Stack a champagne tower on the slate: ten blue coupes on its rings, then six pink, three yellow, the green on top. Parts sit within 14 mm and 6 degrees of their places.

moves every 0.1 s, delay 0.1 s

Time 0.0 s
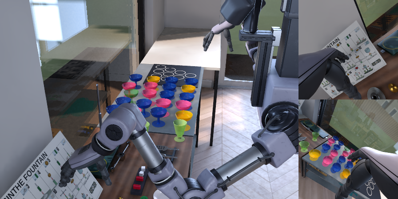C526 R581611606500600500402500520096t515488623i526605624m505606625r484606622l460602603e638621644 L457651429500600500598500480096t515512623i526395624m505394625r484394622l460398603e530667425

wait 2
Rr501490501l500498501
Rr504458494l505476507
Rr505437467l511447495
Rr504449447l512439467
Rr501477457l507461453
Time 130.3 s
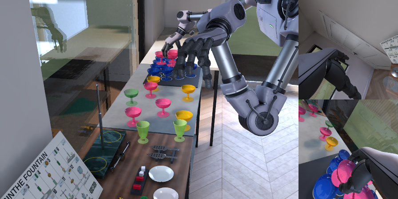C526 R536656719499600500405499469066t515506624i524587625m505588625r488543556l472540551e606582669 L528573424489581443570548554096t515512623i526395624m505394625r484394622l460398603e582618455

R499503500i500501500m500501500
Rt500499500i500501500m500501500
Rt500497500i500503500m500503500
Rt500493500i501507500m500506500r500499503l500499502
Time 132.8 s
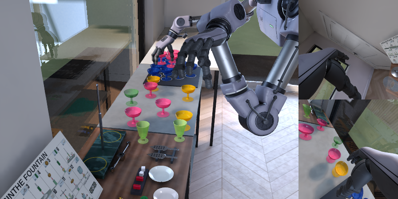C526 R520651673500600500408500460089t515495624i525598625m505599625r489540566l473538559e619590666 L528573424489581443570548554096t515512623i526395624m505394625r484394622l460398603e582618456

R490512442500496500500
R493512443500497500500
R495512444500497500500
R497512443500496500500
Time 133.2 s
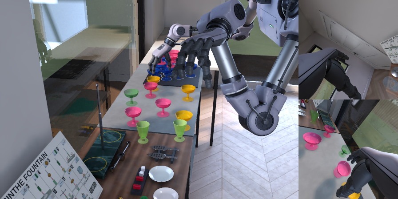C526 R517655652500600500410500456089t515495624i525598625m505599625r489540566l473538559e618604655 L528573424489581443570548554096t515512623i526395624m505394625r484394622l460398603e582618456

R498512441500496500500
R499511442500497500500
R502511443500497500500
R503511443500496500500
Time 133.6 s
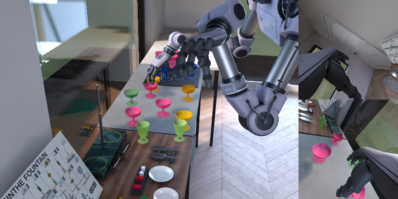C526 R516660628500600500413500451089t515495624i525598625m505599625r489540566l473538559e616620635 L528573424489581443569548554096t515512623i526395624m505394625r484394622l460398603e582618456

R504511446500496500500
R505510450500497500500
R505508459499497500500
R504506471
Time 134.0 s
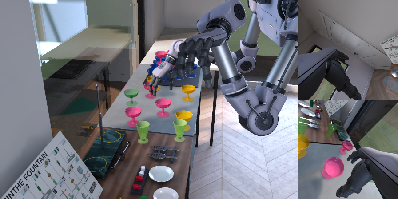C526 R517664604500600500415500447089t515495624i525598625m505599625r489540566l473538559e615629605 L528573424489581443570548554096t515512623i526395624m505394625r484394622l460398603e582618456

R502503486500498500500
R502501495
hold
hold
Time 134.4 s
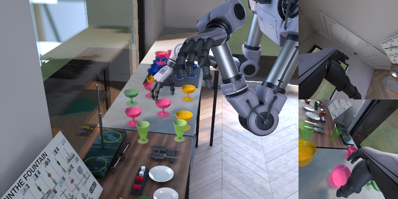C526 R518665598500600500416500445089t515495624i525598625m505599625r489540566l473538559e615630600 L528573424489581443570548554096t515512623i526395624m505394625r484394622l460398603e582618455

R500514500
R500527500t500504500i500498500m500498500
R500528500t500507500i500495500m500495500
R500518500t500507500
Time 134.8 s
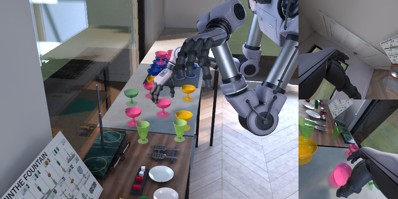C526 R518671598500600500416500445087t515496624i525598625m505598625r489540566l473538559e616630600 L528573424489581443570548554096t515512623i526395624m505394625r484394622l460398603e582618455

R500509500t500507500i500495500m500495500
Rt500507500i500495500m500495500
Rt500507500i500495500m500495500
R499500500t500506500i500495500m500495500
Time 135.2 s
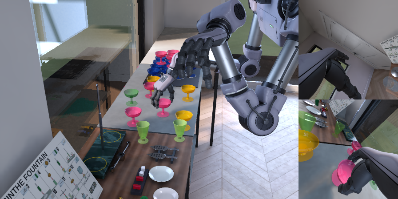C526 R518676598500600500416500445072t515505624i525591625m505592625r489540566l473538559e616630599 L528573424489581443570548554096t515512623i526395624m505394625r484394622l460398603e582618455

Rt500501500i500501500m500495500
Rt500506501i500498501m500498500
Rt500512500i500495500m500496499r500500498l500500498
Rt501517499i499491500m500494499r500500497
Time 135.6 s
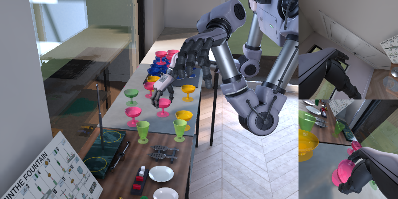C526 R518676598500600500416500445068t515507624i524590626m505589625r489540566l473538559e616630599 L528573424489581443570548554096t515512623i526395624m505394625r484394622l460398603e582618455

Rm500493499l500500497
R500498500m500492499r500500497
R500490500r500500497l500500498
R500480500i499492500l500500498
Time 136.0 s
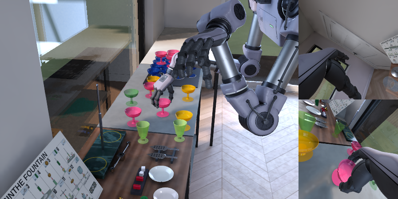C526 R518674598500600500416500445065t515509624i524589625m505589625r489540561l473538556e616630599 L528573424489581443570548554096t515512623i526395624m505394625r484394622l460398603e582618455

R500469500r500501497l500500498
R500465500
R500475500r500501497l500501498
R500491501
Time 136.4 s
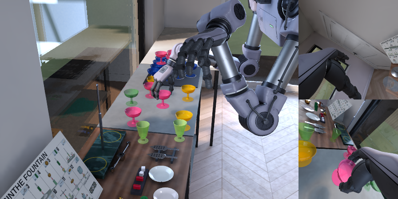C526 R518663598499600500416500445065t515509624i524589625m505589625r488541558l473538554e615630600 L528573424489581443570548554096t515512623i526395624m505394625r484394622l460398603e582618455

hold
R500500500r500501499l500501498
R500500502500501499500
R499497513500505499500
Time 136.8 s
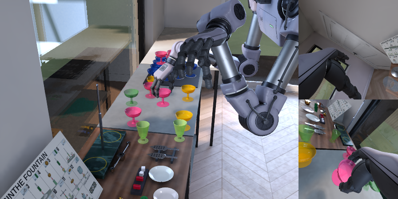C526 R518662598500600500416500445065t515509624i524589625m505589625r488542556l472539552e615630600 L528573424489581443570548554096t515512623i526395624m505394625r484394622l460398603e582618455

R498494528501510500500
R498491543501513500500
R499490550500515500500
R498488556500516500500
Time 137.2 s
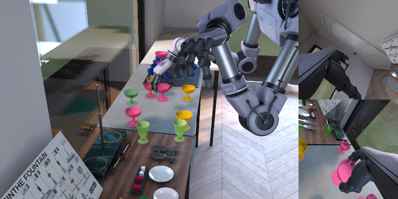C526 R518659611501600501409501458065t515509624i524589625m505589625r488543556l472539551e616628610 L528573424489581443570548554096t515512623i526395624m505394625r484394622l460398603e582618455

R498489556500515500500
R497490557500515500500
R497492557500515500500
R498494556500515500500
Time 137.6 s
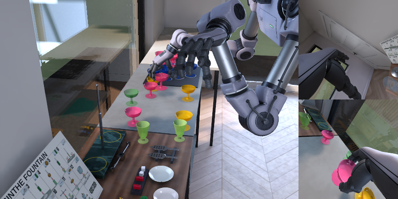C526 R517655635501600500402501479065t515509624i524589625m505589625r488543556l472539551e619620634 L528573424489581443570548554096t515512623i526395624m505394625r484394622l460398603e582618455

R498496556501516500500
R498497557501516500500
R497497556501515501500
R497496558500515501500
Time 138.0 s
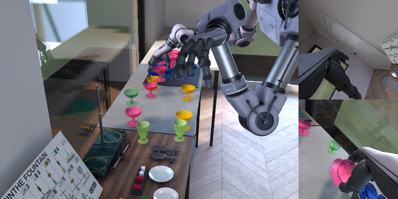C526 R516653658502600500400502502065t515509624i524589625m505589625r488543556l472539551e621608651 L528573424489581443570548554096t515512623i526395624m505394625r484394622l460398603e582618455

R498497557500515500500
R498497558501516500500
R498497557501516500500
R498498556501515500500
